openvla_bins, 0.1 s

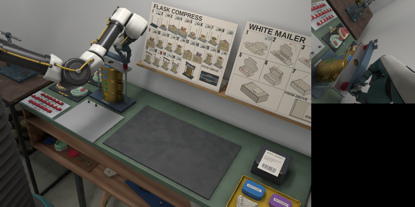R -136 -212 1371, 16 58 80, -83 -37 43, 6, tips 15 31 123, 16 60 124, 6 44 74, -10 41 65, -22 39 59. Base. Camera 934, 5 -80 -59

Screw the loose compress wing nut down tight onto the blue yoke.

128 129 128 125 137 136 26 127 119 131 127 136 131 128 128 130 128 128 130 128 127 129 128 128 128
